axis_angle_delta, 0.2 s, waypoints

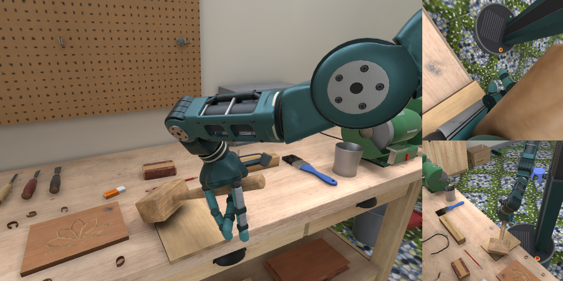R 211 411 65, -24 -34 -91, -96 21 17, 33, tips 0 34 136, 18 11 163, -16 9 162. Camera -176 321 409, 87 33 -37, 35 -94 -1

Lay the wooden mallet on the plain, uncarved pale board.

position: -0.2 -0.2 -1.2; rotation: 0.93 -0.35 -0.05 1.0; gripper: 3.5; thumb: 0.0 0.5 -0.5; index: -0.1 0.0 0.0; middle: 0.0 -0.1 0.0
